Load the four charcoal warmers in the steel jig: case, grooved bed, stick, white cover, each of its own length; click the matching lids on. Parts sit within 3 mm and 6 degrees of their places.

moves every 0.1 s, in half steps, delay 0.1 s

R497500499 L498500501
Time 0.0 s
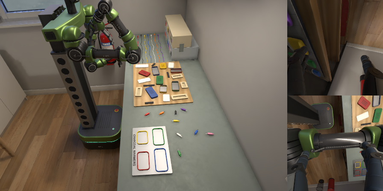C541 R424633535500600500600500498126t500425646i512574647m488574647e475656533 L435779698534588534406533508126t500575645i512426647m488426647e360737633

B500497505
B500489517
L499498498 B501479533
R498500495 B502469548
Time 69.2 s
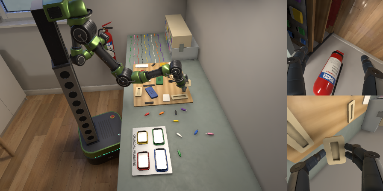C541 R564710510549564559518426565044t500469645i512530646m488531646e458684504 L394736682518588545411533470126t500575645i512426647m488426647e351694592

R483500349546634526500
R476498339542632523500
R468498335538632518500
R459496334536628512500
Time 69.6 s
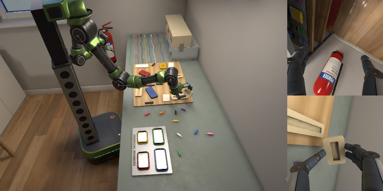C541 R562710484574561527560421515044t500469645i512530646m488531646e452686498 L394736682518588545411533470126t500575645i512426647m488426647e351694592

R451496335535626509500
R441494338534624505500
R432492342532624501500
R421492348533624498500
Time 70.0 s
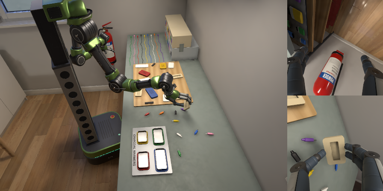C541 R555710460577563490556425465044t500469645i512530646m488531646e448687495 L394736682518588545411533470126t500575645i512426647m488426647e351694592

R411490354537626495500
R401490362540628492500
R388494373543630489500
R378498387546632486500
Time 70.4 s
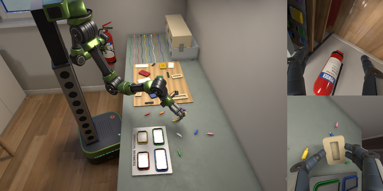C541 R541709435559567455514436424044t500469645i512530646m488531646e443689492 L394736682518588545411533470126t500575645i512426647m488426647e351694592

R370500405551632483500
R366506425556632484500
R366512448562630484500
R368524471567626484500
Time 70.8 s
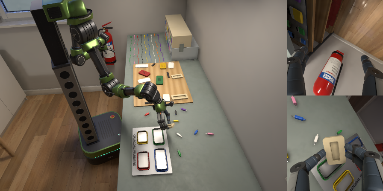C541 R520710420526579444451461422044t500469645i512530646m488531646e437690489 L394736682518588545411533470126t500575645i512426647m488426647e351694592

R374542493570624483500
R383558513571618485500
R399568526570608487500
R419560534564590489500
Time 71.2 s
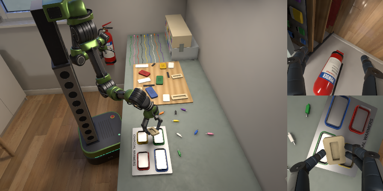C541 R500717418502595470407491463044t500469645i512530646m488531646e430692489 L394736682518588545411533470126t500575645i512426647m488426647e351694592

R438540533553570494500
R458520526537548495500
R476506517521528499500
hold
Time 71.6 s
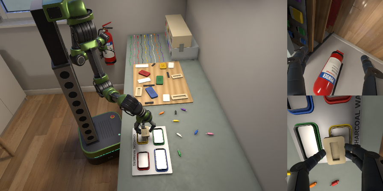C541 R490724424500600497400500499044t500469645i512530646m488531646e425694491 L394736682518588545411533470126t500575645i512426647m488426647e351694592

hold
hold
hold
R489500487500498500500
R480502475500496500500
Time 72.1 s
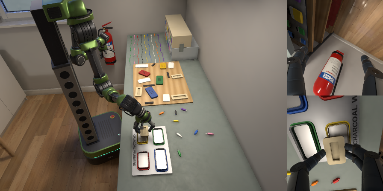C541 R489724424500600500400500503044t500469645i512530646m488531646e424694492 L394736682518588545411533470126t500575645i512426647m488426647e351694592

R476504468501496502500
R479508471499496503500
R486510479
R492512490
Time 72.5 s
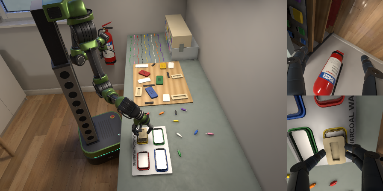C541 R486725420499600500400499501044t500469645i512530646m488531646e424694489 L394736682518588545411533470126t500575645i512426647m488426647e351694592

R497512497
R498510501
R498508501
R499506503
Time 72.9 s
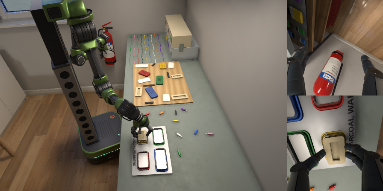C541 R486727419498600499400498500044t500469645i512530646m488531646e424694489 L394736682518588545411533470126t500575645i512426647m488426647e351694592

hold
hold
hold
hold
hold
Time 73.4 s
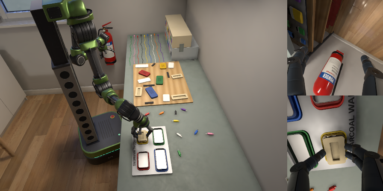C541 R486728419498600499400498500044t500469645i512530646m488531646e424694489 L394736682518588545411533470126t500575645i512426647m488426647e351694592

hold
R499500503
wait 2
Rt500505499i500496499m500495499
R498502501t500499500i500499500m500499500
Rt500498500i500501500m500501500
Rt500498500i500503500m500503500
Rt500497500i500504500m500504500
Rt500495500i500505500m500505500
R498494501
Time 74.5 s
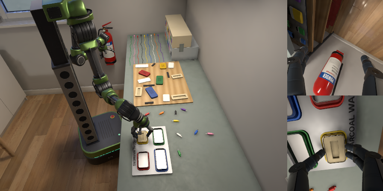C541 R486729419498600499400498500051t500465645i512534646m488534646e424694490 L394736682518588545411533470126t500575645i512426647m488426647e351694592

R499488504m500502500
R505474515499496498500
R513462531500490500500
R529456562500478500500
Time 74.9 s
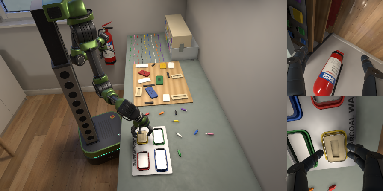C541 R486727420499600499400499500057t500462645i512536646m488537646e424694490 L394736682518588545411533470126t500575645i512426647m488426647e351694592

R542458593500468500500
R558466626502458499500
R568474648502450499500
R575480660502446499500
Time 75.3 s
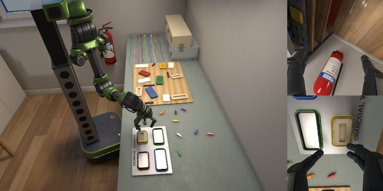C541 R494720435499600499402499482058t500462645i512536646m488537646e425695495 L394736682518588545411533470126t500575645i512426647m488426647e351694592

R577482666502444499500
R578486668502442499500
R578488669502442499500
R578490669502442499500
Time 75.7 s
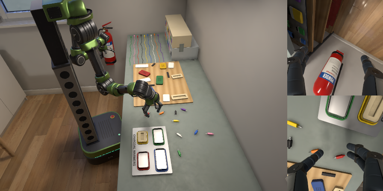C541 R505718458499600499410498456058t500462645i512536646m488537646e427695499 L394736682518588545411533470126t500575645i512426647m488426647e351694592

R578492669502442499500
R578494669502442499500
R578496669501442497500
R580498669501442497500
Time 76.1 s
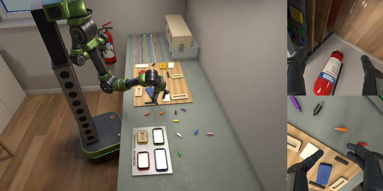C541 R518717485499600498429498430058t500462645i512536646m488537646e432694503 L394736682518588545411533470126t500575645i512426647m488426647e351694592

R578500669502442499500
R580502669504444499500
R578506669504444499500
R580508667502444499500
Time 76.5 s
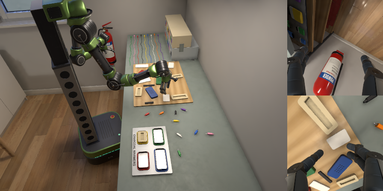C541 R531717512499600498455498411058t500462645i512536646m488537646e443691508 L394736682518588545411533470126t500575645i512426647m488426647e351694592

R578510668502442499500
R580510669502442499500
R578512668502444499500
R574510656502448499500
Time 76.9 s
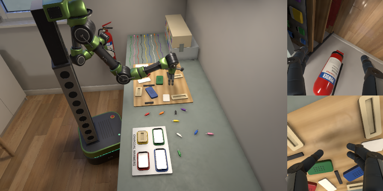C541 R544719539499600499485499401058t500462645i512536646m488537646e458684516 L394736682518588545411533470126t500575645i512426647m488426647e351694592

R564508641502452499500
R552504613501460497500
R540500586501470497500
R524498553501482497500
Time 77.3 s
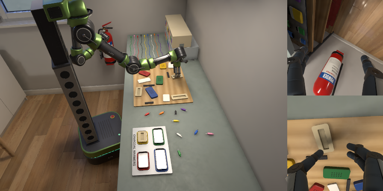C541 R555721562499600499513499401058t500462645i512536646m488537646e473671527 L394736682518588545411533470126t500575645i512426647m488426647e351694592

R511498526502490499500
hold
hold
hold
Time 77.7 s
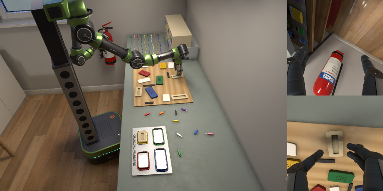C541 R558721569500600499521500402058t500462645i512536646m488537646e478665531 L394736682518588545411533470126t500575645i512426647m488426647e351694592

hold
R497518499
R497536499
R497548499
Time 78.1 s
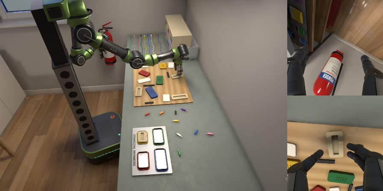C541 R558722569500600500521500402058t500462645i512536646m488537646e478665531 L394736682518588545411533470126t500575645i512426647m488426647e351694592

R499546498
R499536498
R497524499
R497512499
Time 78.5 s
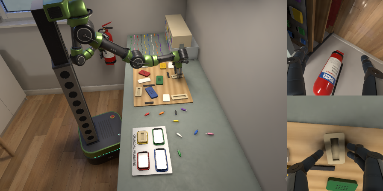C541 R558730569500600500521500402058t500462645i512536646m488537646e479665531 L394736682518588545411533470126t500575645i512426647m488426647e351694592

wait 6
R497498499
hold
hold
Rt500505500i500495500m500495500
hold
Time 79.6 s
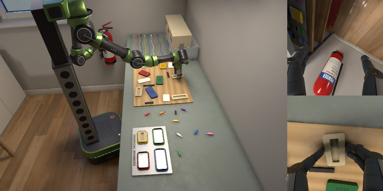C541 R558731569500600500521500402057t500462645i512536646m488537646e478665531 L394736682518588545411533470126t500575645i512426647m488426647e351694592

Rt500505500m500495500
Rt500501500i500500501m500499500
Rt500509498i500494499m500494499
R497498499t500521494i500484496m500484496
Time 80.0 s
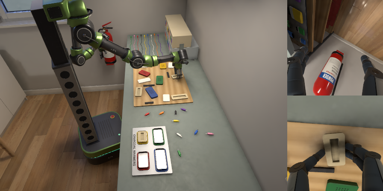C541 R558731569500600500521500402047t500468645i512532647m488532646e478665531 L394736682518588545411533470126t500575645i512426647m488426647e351694592

Rt500531488i500475492m500476493
Rt500526491i500477494m500478494
R497496499t500523493i500479495m500479495
R497492499t500520495i500481496m500481496
